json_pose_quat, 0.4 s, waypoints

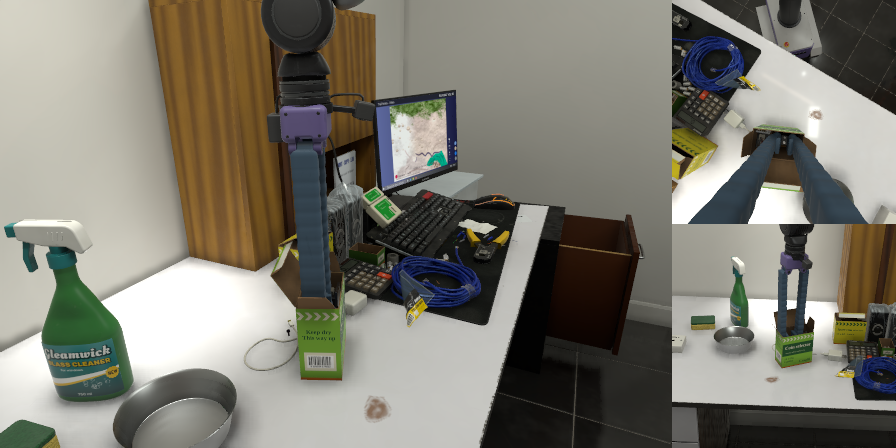R 851 -263 92, 0 1 -100, 36 93 1, 15. Camera 981 312 449, -26 -90 -34, -96 28 -3
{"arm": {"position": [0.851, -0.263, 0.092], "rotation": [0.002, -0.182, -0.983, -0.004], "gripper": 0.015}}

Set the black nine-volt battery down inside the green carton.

{"arm": {"position": [0.850, -0.263, 0.066], "rotation": [0.001, -0.181, -0.984, 0.001], "gripper": 0.000}}
